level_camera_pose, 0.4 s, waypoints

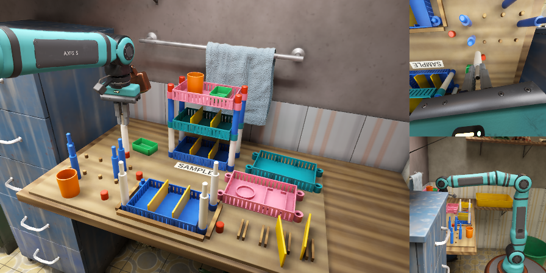R -246 388 791, 0 100 0, -99 0 16, 11. Camera 563, 2 48 88, 100 -5 0
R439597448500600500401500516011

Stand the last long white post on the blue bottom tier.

R456595424501600500401500516000
